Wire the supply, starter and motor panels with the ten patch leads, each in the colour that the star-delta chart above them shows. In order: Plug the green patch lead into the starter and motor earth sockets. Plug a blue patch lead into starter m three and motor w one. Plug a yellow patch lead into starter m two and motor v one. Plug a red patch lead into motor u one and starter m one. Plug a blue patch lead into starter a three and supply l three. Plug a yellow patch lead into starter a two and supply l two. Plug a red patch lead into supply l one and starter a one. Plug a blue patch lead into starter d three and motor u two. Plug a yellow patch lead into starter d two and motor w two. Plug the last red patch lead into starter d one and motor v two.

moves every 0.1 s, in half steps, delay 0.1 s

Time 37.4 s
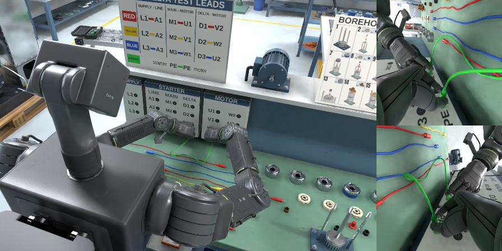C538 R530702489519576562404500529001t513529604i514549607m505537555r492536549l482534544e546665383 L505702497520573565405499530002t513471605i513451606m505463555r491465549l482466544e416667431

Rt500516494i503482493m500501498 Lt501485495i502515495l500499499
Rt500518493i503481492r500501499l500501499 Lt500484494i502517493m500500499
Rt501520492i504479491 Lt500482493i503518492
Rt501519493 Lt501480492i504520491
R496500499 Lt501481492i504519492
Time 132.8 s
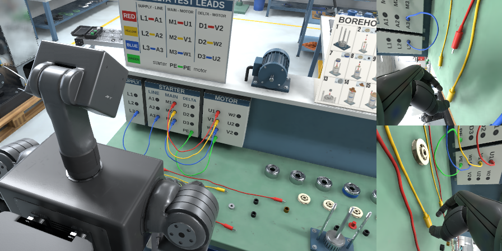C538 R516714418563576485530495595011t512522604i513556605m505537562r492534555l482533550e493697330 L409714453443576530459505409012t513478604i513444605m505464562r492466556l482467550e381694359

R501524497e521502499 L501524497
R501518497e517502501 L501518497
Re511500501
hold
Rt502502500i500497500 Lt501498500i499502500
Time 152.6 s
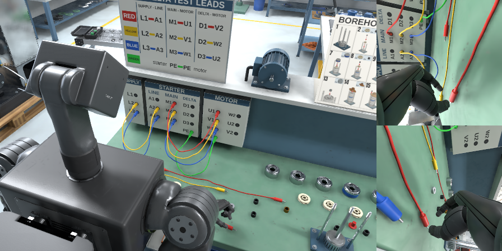C538 R537712397560577477546491588011t513522604i513557605m505536562r492534555l482533550e495694313 L437712450449576540447509415012t513478604i513444605m505463562r492466555l482467550e393697365

hold
hold
hold
R501502502
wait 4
R498508501496498501500e491500505 L498510501495502504500
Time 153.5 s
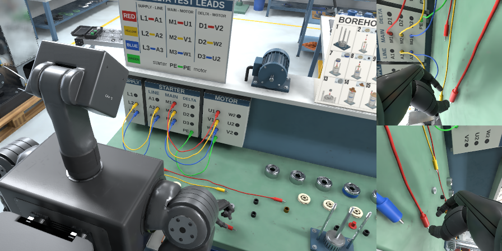C538 R537712397560577476546491588011t513522604i513557605m505536562r492534555l482533550e495694313 L437712450449576540447509415012t513478604i513444605m505463562r492466555l482467550e393697365

R496516501492498503500e484500509 L498518501491502505500
R496522501491498503500e486500509 L496526501491502505500
R498524501e491500505 L498528501
R498526501496498501500 L500528500
R499526498 L499524498
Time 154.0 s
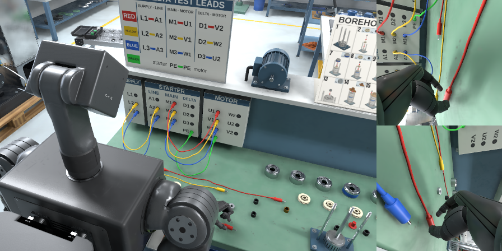C538 R537716397559576474545496589011t513522604i513557605m505536562r492534555l482533550e493694314 L437716451447577537446503416012t513478604i513444605m505463562r492466555l482467550e393697366

R499518498 L499516498
L499508498
hold
Rt501502500i499498500 Lt501499501i500502500
Rt502504500i500496500 Lt501497501i500505500
hold
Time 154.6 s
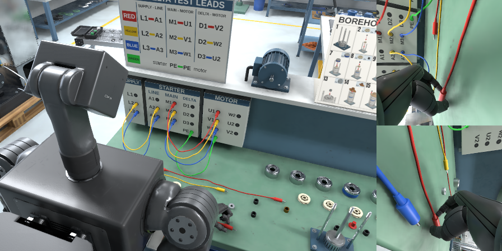C538 R537719397559576473545497589010t511523604i513557605m505536562r492534555l482533550e493694314 L437719450447576537446503416011t511477604i513444605m505463562r492466555l482467550e393697365

Rt502504500i500496500 Lt502495500i501506500
Rt502504500i501495500 Lt502494500i501506500
Rt502504500 Lt502494500i501506500
Rt502504500i501494500 Lt502494500i501508500
Rt502504500i501493500 Lt501498499i501507499
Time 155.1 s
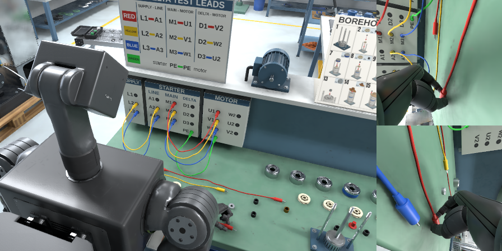C538 R537719397559576474545496589004t511527604i513553606m505537562r492534555l482533550e493694314 L437719450447576537446504416004t511472605i513448606m505463562r492466555l482467550e393697365

Rt501505500i501493499 Lt502494498i502508497
Rt501504499i501494498 Lt502490496i502512495m500500497r500500498l501500498
Rt502508497i502490496m500500498r500500498l500500498 Lt503486495i503513494
Rt502511496i502487495m500500497 Lt502488496r500500497
Rr500500497 Lt502488497i503515495m500500497l500500498
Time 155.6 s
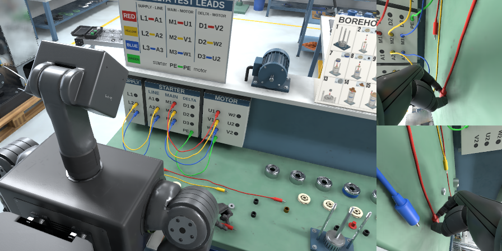C538 R537719397559576474545496589002t511529605i513551606m505537562r492534555l482533550e493694314 L437719450447576537446504416001t512470604i513450606m505463560r492466554l482467548e393697365

Rt502511496i502486495m500500497l501500498 Lt501489497i502515495r500500498
Rr500500498 Lm500500497r500500498l500500498
hold
Rt502511497m500500497r500500498l500500498 Lm500500497r500500498l500499498
hold
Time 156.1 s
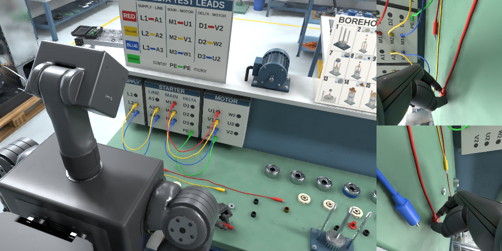C538 R537719397559576474545496589001t512530604i513550606m505537558r492534552l483533547e493694314 L437719450447576537446504416001t512470604i513450606m505463557r492466551l482467546e393697365

Lm500500498r500500498l500499498
R501490502502500499500m500500498r500500498l500500498 L499492498502500499500
R501470508508500497500 L501472496509500495500m500499498r500499498
R492446526511494494500t501509497i502489496m500500498r500501498l500501498 L503448501514506491500
R478430547512484492500t501506498i501492498m500501498 L501430510518514492500t502491497i502511496l500499499
